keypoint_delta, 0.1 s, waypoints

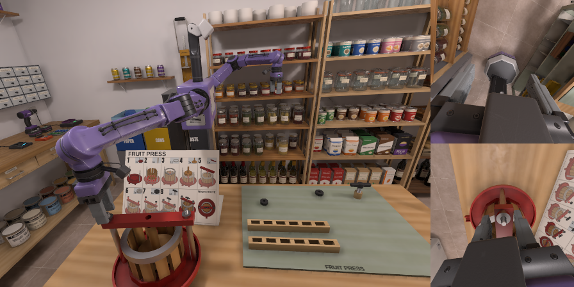R -335 383 442, 0 100 1, -14 -1 99, 41. L 396 255 1412, 1 100 0, 13 0 -99, 94. Base. Camera 625, -3 40 92, 100 7 0

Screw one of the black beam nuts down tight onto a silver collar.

R504478504499500497500501497 L501500500498501501497500501 B500500500
